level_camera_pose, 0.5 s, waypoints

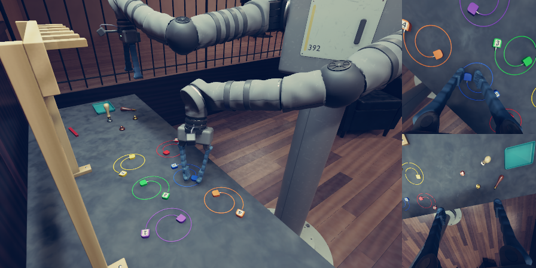R -283 244 930, 0 100 0, -51 0 86, 124. L -24 467 536, -6 98 -20, -96 0 28, 25. Camera 484, 0 50 86, 100 0 0
R429561482500600500449500586124 L494617384494598480404500528025

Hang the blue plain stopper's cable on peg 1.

L494618384494598480404500528015
